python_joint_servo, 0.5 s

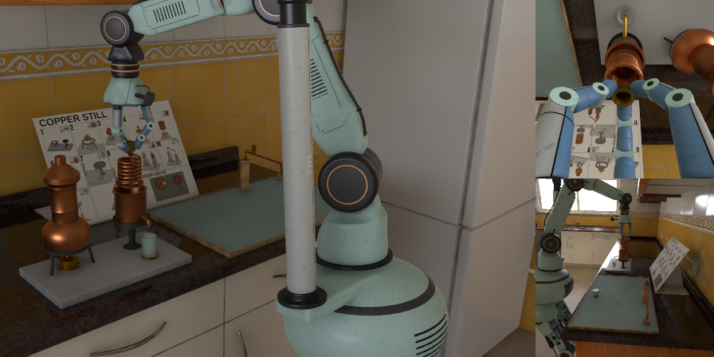R joints -30 14 89 -3 72 -28, 426 237 267, 0 0 -100, 51 86 0, 16, tips 0 -18 146, 14 7 146, -12 7 145. Torso joints 302. Base. Camera -725 958 630, 67 -68 -31, -70 -71 3
arm.servo_j([-0.522, 0.248, 1.550, -0.055, 1.252, -0.494])
arm.gripper.move(0.016)
arm.move_thumb(0.000, -0.018, 0.146)
arm.move_index(0.014, 0.007, 0.146)
arm.move_middle(-0.012, 0.007, 0.145)
torso.move(0.302)
base.move(0.000, 0.000, 0.000)

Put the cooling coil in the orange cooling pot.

arm.servo_j([-0.507, 0.266, 1.559, -0.041, 1.226, -0.513])
arm.gripper.move(0.001)
arm.move_thumb(0.000, -0.001, 0.138)
arm.move_index(-0.004, -0.007, 0.134)
arm.move_middle(0.004, -0.003, 0.136)
